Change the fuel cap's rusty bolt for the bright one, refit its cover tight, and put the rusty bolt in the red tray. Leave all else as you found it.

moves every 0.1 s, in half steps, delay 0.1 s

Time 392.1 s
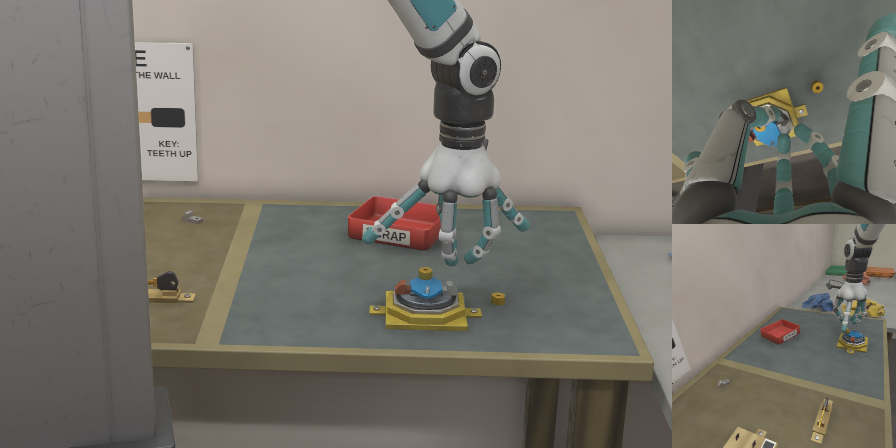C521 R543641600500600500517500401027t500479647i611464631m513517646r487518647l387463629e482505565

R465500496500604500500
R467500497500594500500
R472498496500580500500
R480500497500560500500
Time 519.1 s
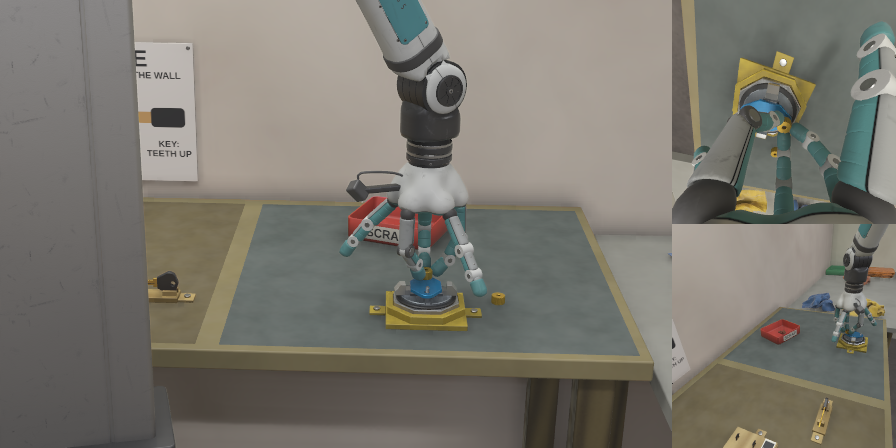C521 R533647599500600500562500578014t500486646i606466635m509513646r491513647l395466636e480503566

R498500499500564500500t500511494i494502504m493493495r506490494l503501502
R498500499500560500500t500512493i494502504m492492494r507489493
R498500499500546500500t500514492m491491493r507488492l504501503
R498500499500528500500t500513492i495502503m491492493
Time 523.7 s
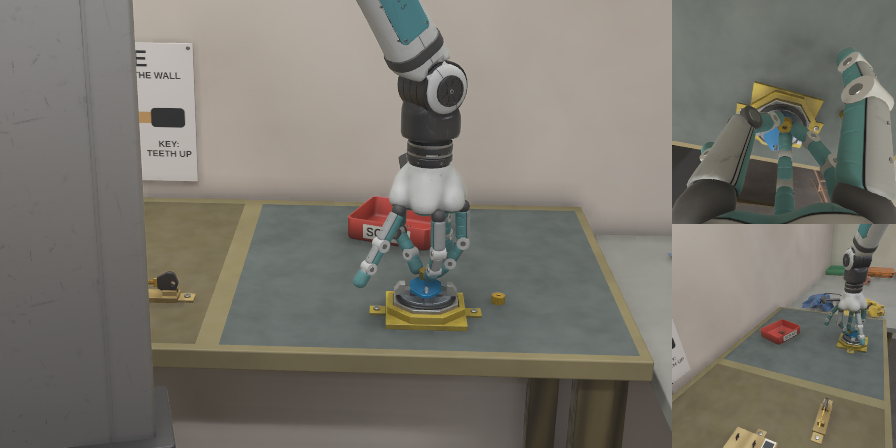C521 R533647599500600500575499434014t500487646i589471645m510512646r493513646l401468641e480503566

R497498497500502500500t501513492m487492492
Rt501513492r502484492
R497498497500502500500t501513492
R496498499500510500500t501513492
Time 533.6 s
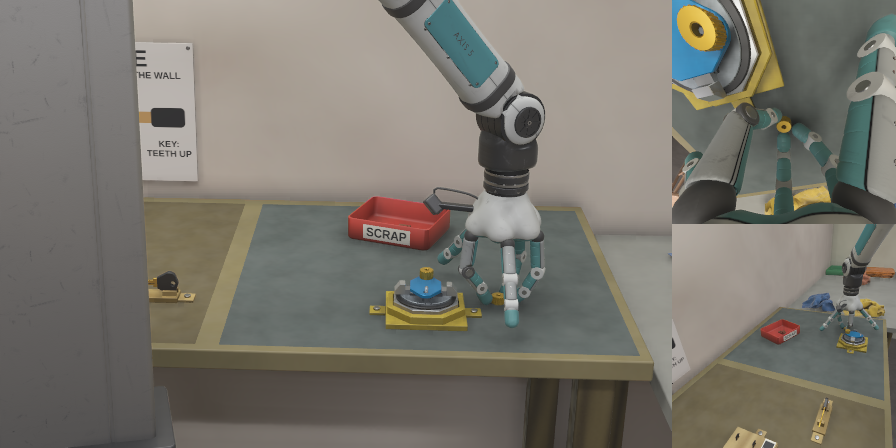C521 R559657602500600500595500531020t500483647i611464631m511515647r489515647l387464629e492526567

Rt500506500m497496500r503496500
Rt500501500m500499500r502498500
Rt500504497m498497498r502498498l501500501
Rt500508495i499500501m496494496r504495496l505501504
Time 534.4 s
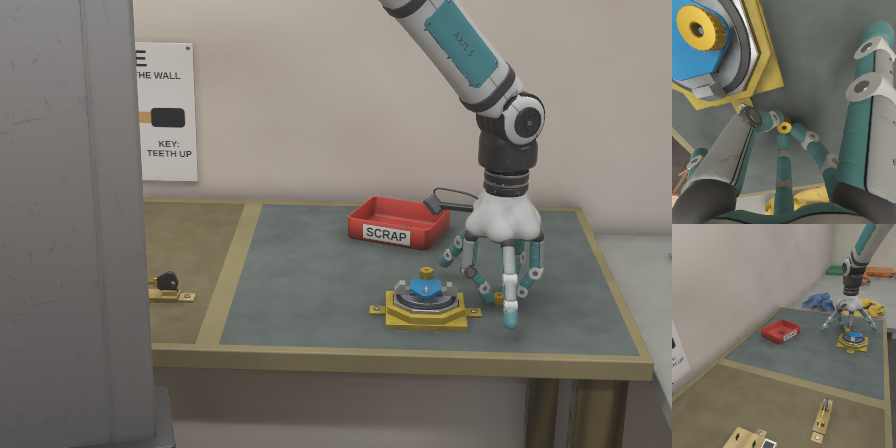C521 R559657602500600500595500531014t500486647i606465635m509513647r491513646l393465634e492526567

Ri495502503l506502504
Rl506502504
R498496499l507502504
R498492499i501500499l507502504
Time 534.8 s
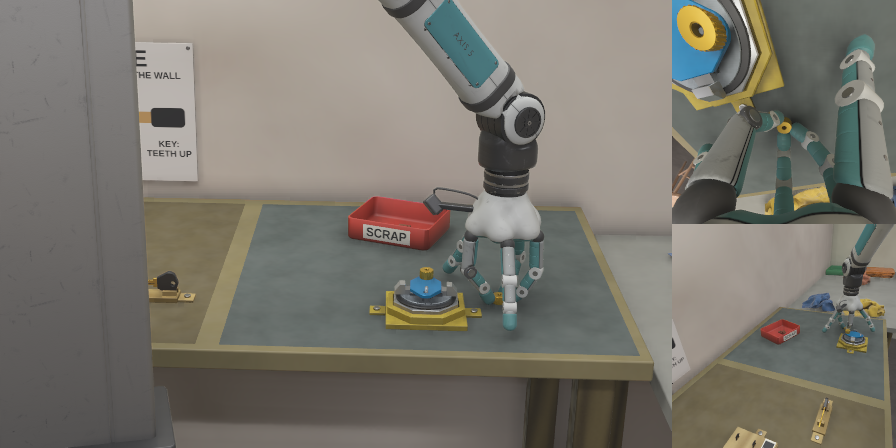C521 R559657602500600500595500531014t500486647i598468641m509513646r491513646l400468639e492526567

R498482499i503499498l507502504
R498458499l507502504
R497432497500496500500
R489424494500470500500
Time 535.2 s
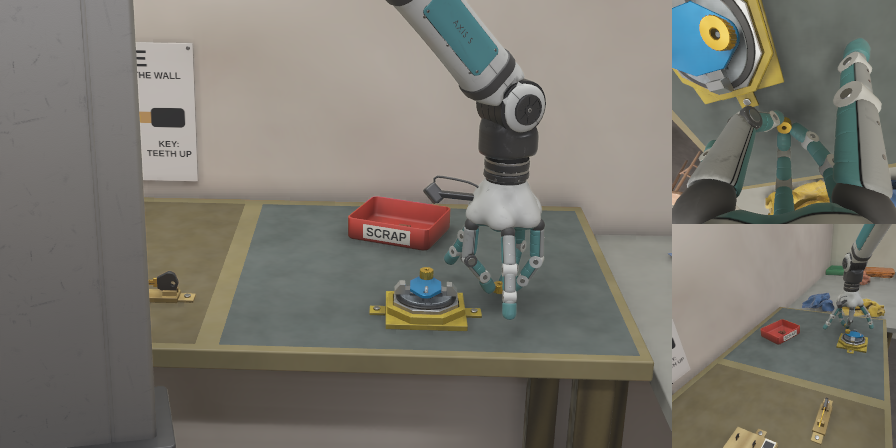C521 R559651602500600500595500531014t500486647i597469642m509513646r491513646l408470644e491523566

R481434489500440500500
R474460484500416500500
R470484483500402500500
R470498483499396502500
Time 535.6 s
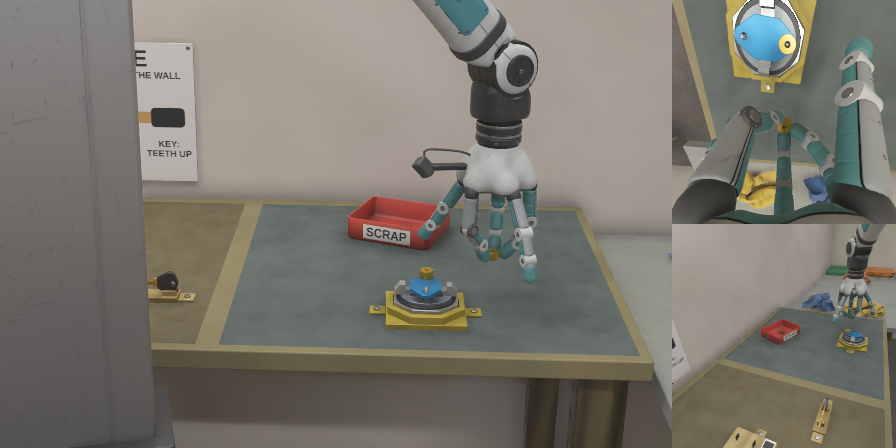C521 R555640600501600500569500572014t500486647i598469642m509513646r491513646l410471645e487511564

R468498482499394502500
R468498482500394500500
R468498482500394500500
R468498482500394500500
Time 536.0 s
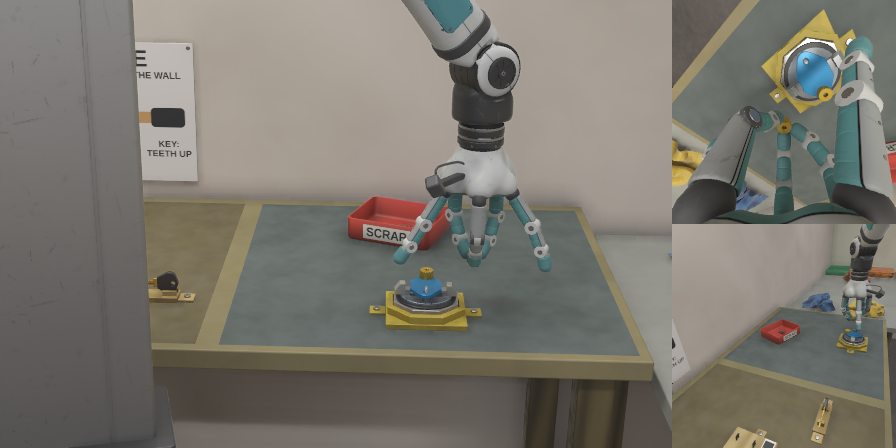C521 R548640596500600500498500600014t500486647i598468642m509513646r491513646l410471645e485506562

R468498482500394500500
R468498482500396500500
R466498481500396500500
R468498482500394500500
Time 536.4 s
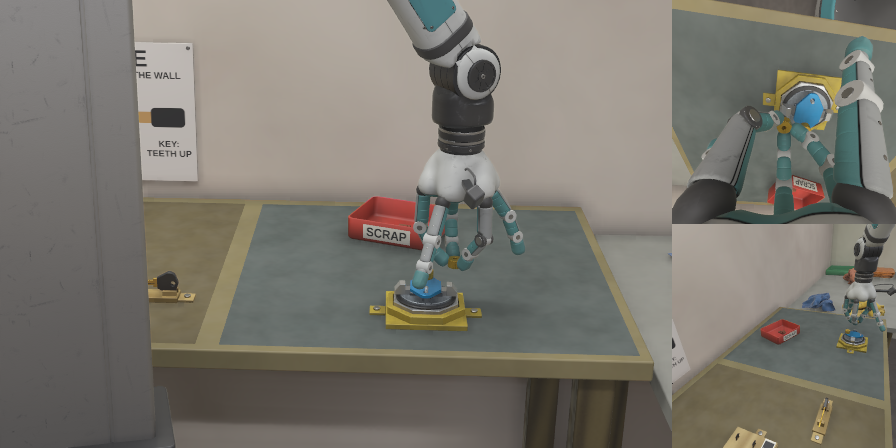C521 R542640592500600500428500569014t500486647i598468641m509513646r491513646l410471645e482502561

R468498482498392499500
R470498483500400500500
R473498486499414502500
R481498489500434500500
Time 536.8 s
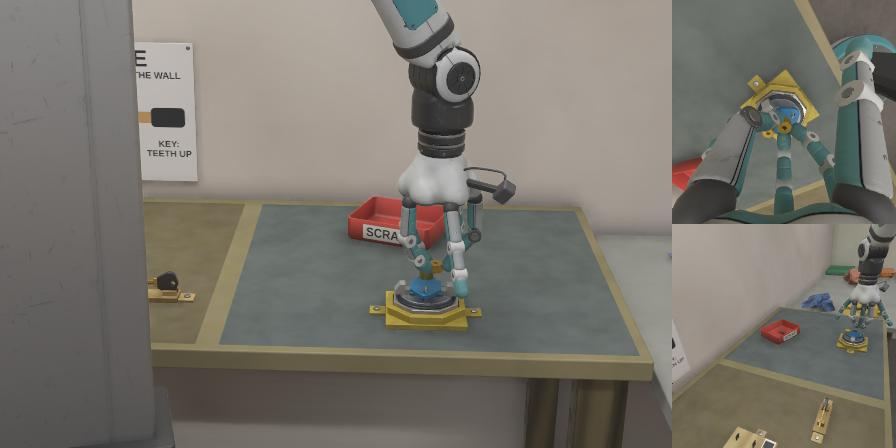C521 R535640589500600500400500500014t500486647i598468641m509513646r491513646l410471645e480498560

R486498493500454500500
R491498495500474500500
R495498496500488500500
hold
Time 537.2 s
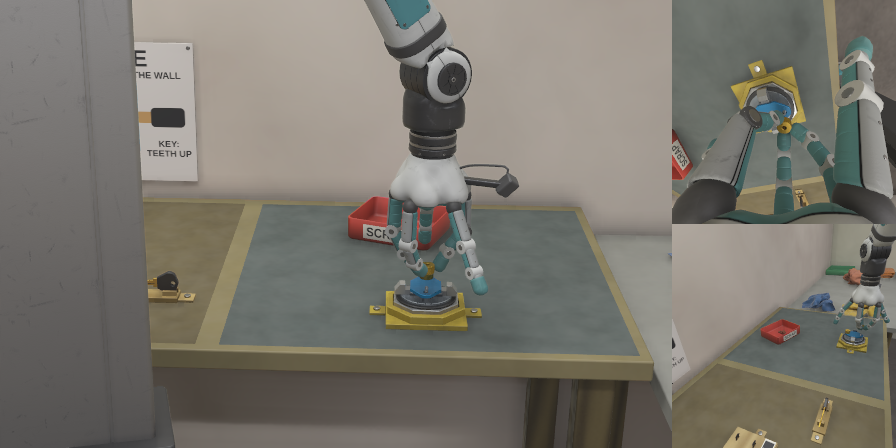C521 R533640587500600500405500470014t500486647i598468641m509513646r491513646l410471645e479496559

hold
hold
R499508502
R499518502
R498522499
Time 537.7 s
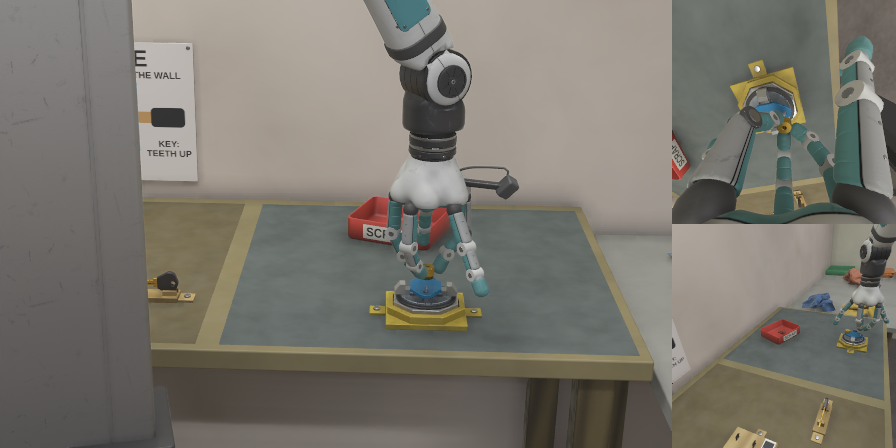C521 R533642587500600500405500470014t500486647i598468641m509513646r491513646l410471645e479497559

R498518499
R498512499
R498508499
R498506499m496493496r503494497l501501500
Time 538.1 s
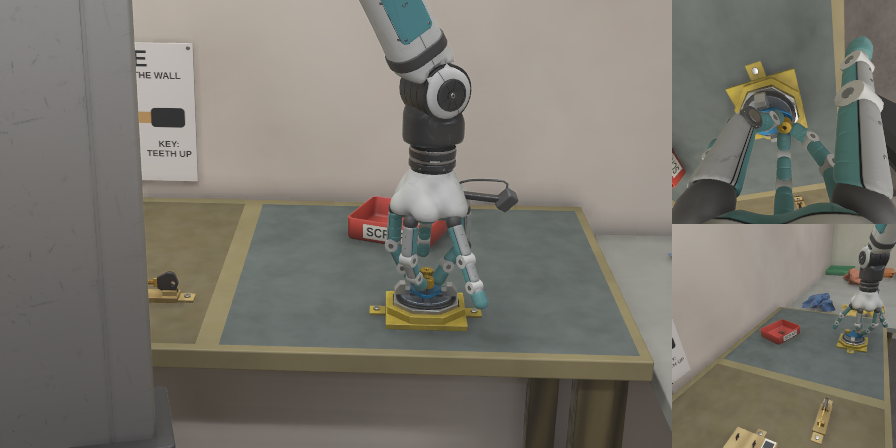C521 R533645587500600500405500470014t500486647i598468641m509513646r491513646l410471645e481499560

R498504499
hold
hold
R498500499500532500500
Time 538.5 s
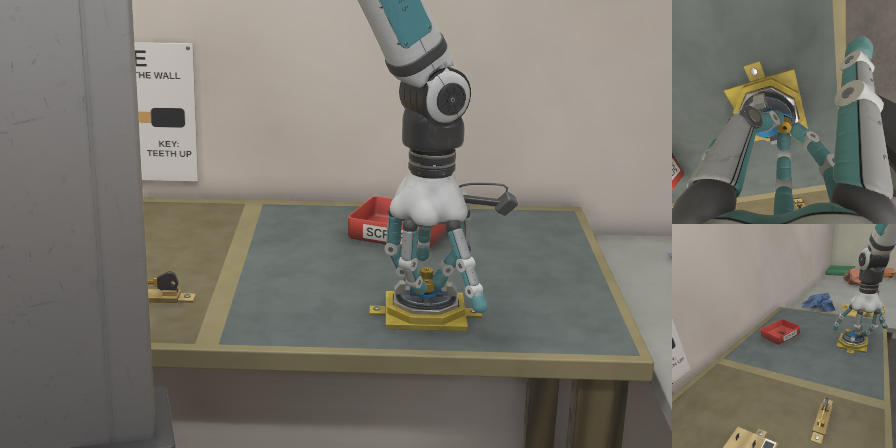C521 R533646587500600500405500470014t500486647i598468641m509513646r491513646l411471645e481500560

R498500499500564500500
R498498499500586500500
R498498499500596500500
R498500499500602500500
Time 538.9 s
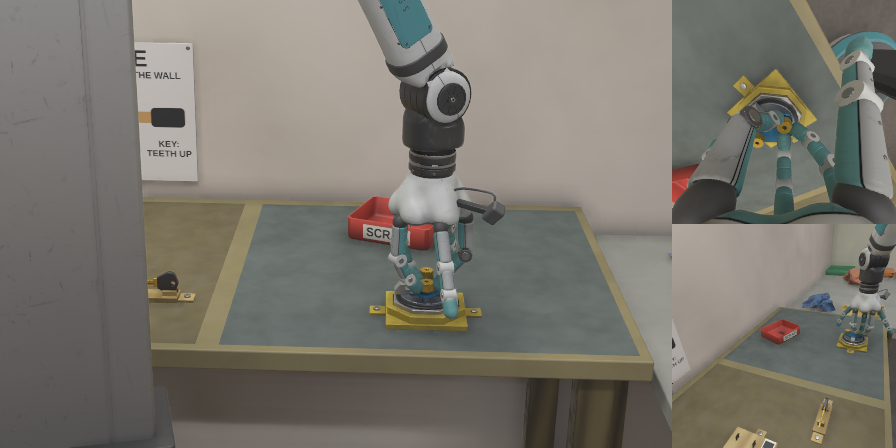C521 R533646587500600500402500519014t500486647i598468641m509512646r491513646l411472645e481500560

R498500499501604498500
R498498499501604498500
R497498501500604500500
R497500501500606500500
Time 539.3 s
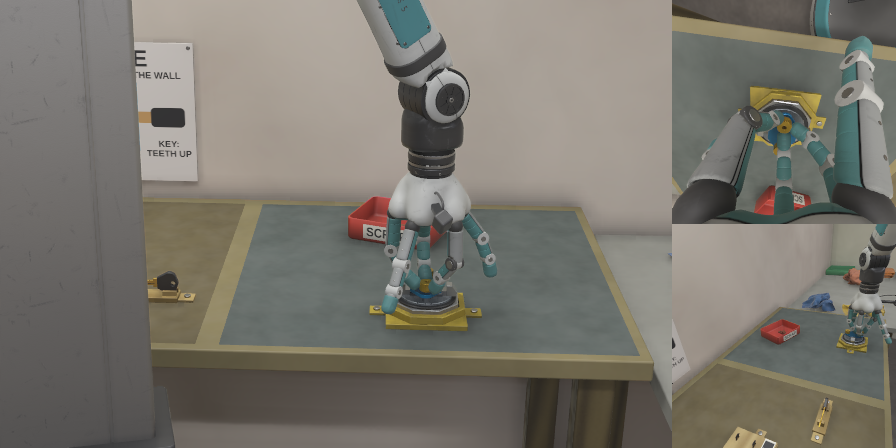C521 R533646587500600500443500582014t500486647i598468641m509512646r491513646l411472645e481500560

R500500500500606500500
R498498499500604500500
R498500499500604500500
R497500501500604500500
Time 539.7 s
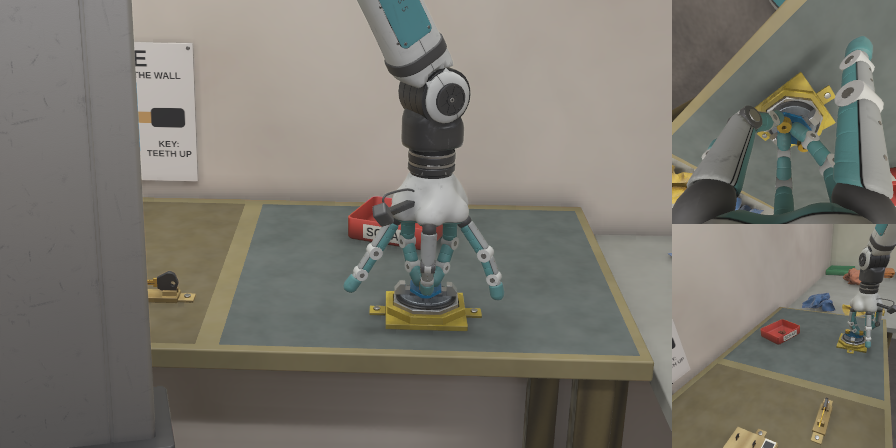C521 R533646587500600500517500598014t500486647i598468641m510512646r491512646l411472645e481500560

R499498502500604500500
R500500500500604500500
R500500500501604498500
R498498499501604498500
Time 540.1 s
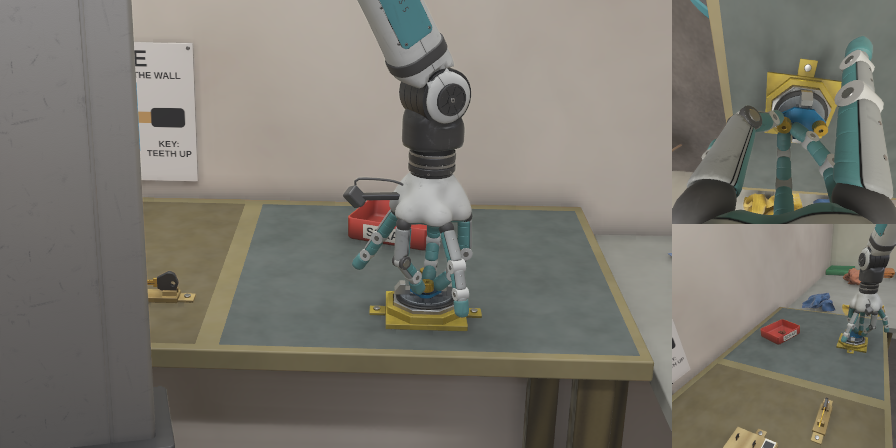C521 R533647587500600499582501558014t500486647i598468641m509512646r491512646l411472645e481500561

R498498499500604500500
R500500500500604500500
R498500499501604498500
R498498499501604498500
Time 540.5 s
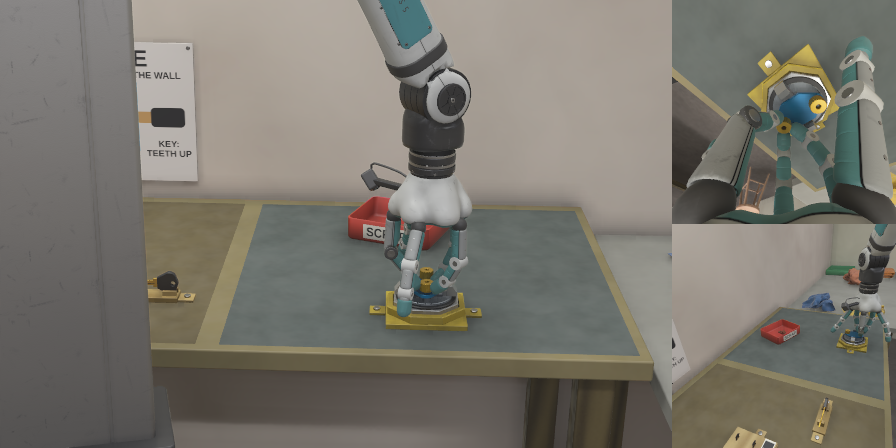C521 R533647587500600499599500484014t500486647i598468641m509512646r491512646l411472645e481500561

R498500499500604500500
R498500499500604500500
R498500499501606498500
R498500499501606498500
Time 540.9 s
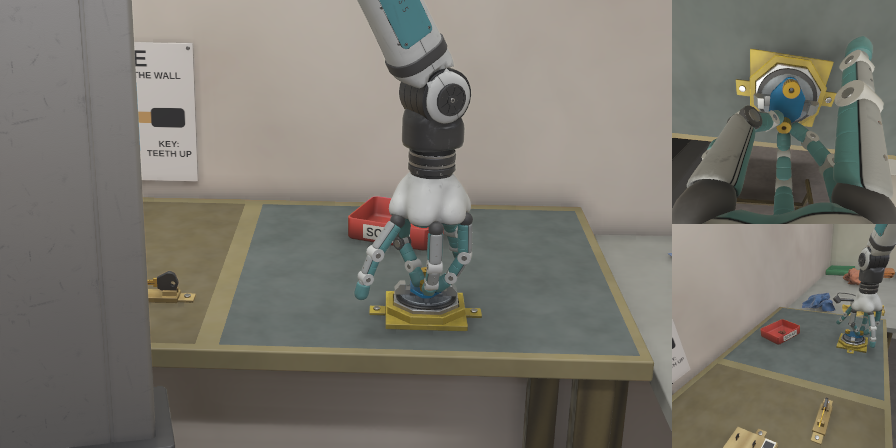C521 R533647587500600500559500419014t500486647i598468641m509512646r491512646l411472645e481500561

R498498499500604500500
R498500499500604500500
R498500499500604500500
R498500499500604500500
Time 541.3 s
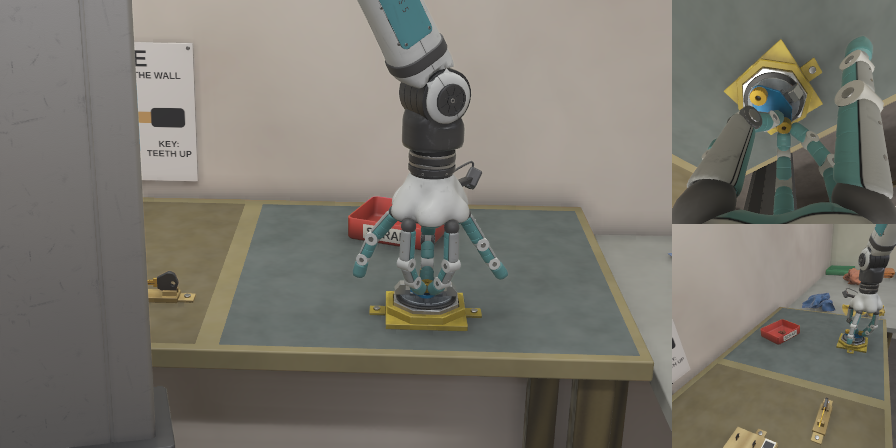C521 R533647587500600500485500401014t500486647i598468641m509512646r491512646l411472645e481500561

R498500499501598498500
R498500499501586498500
R496498499500564500500
R498500499500532500500
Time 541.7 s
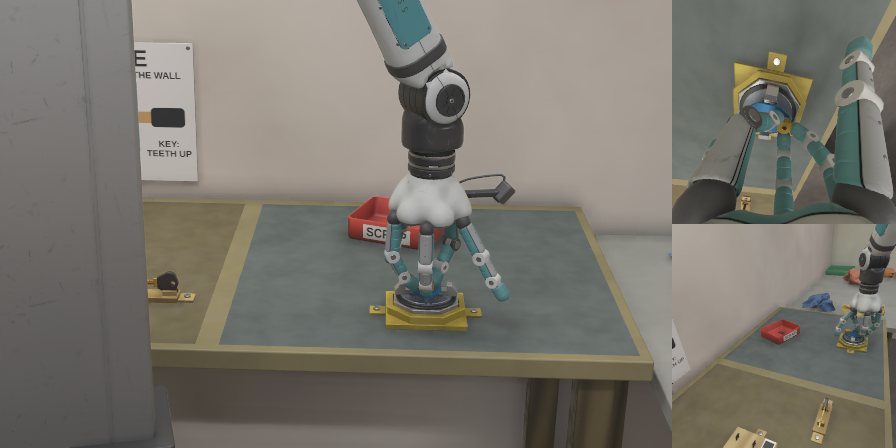C521 R533647587500600500426500433014t500486647i598468641m509512646r491512646l411472645e481500560

R498500499m495495496
hold
hold
R498500499500496500500t500505497i501500499m497497498r502496498
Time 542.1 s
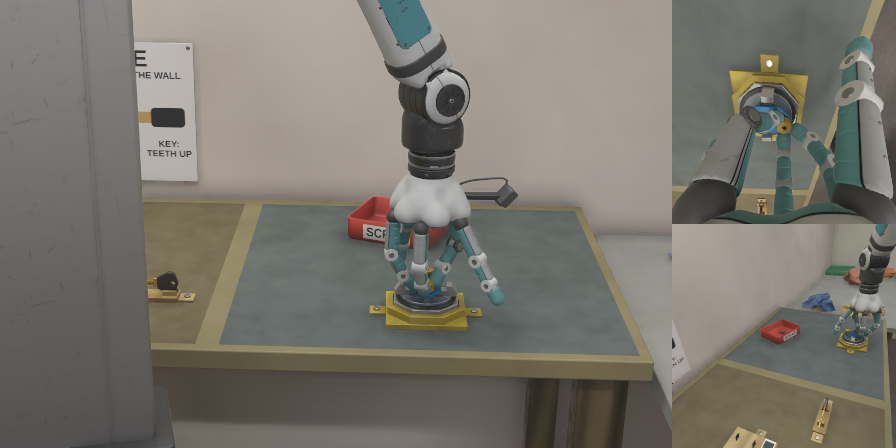C521 R533647587500600500421500439014t500486646i598468641m509513646r491512646l411472645e481500560

R498500499500494500500t500501500i501500500m500499500r500499500
R498500499500488500500t500499500m501500500r500501500
R498498499500478500500t500499500m501500500r500501500
R498500499500446500500m501501500r499501500
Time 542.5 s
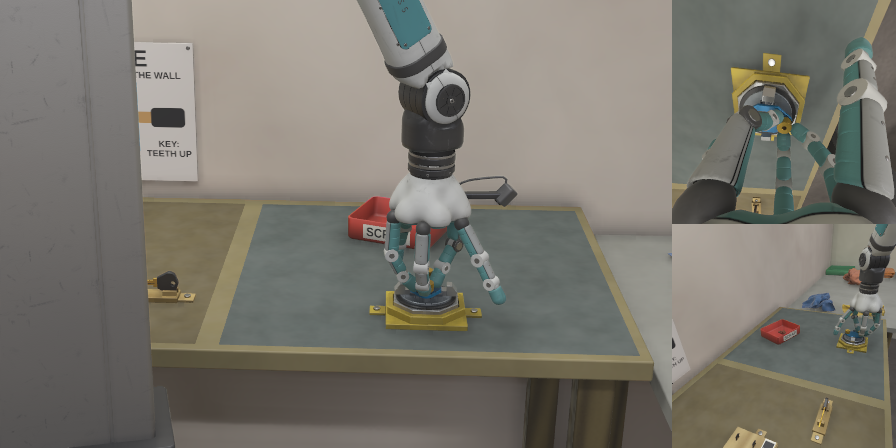C521 R533647587500600500425500434016t500485647i597469642m510514647r490513647l411472645e481500560

R498500499500412500500t500499500i499500501r499501500
R498498499500398500500t500496500i500500501m503503500r498503500l498499499
R498498499500396500500t500495500m502502500
R498498499500396500500t500496500i504498497l493498497
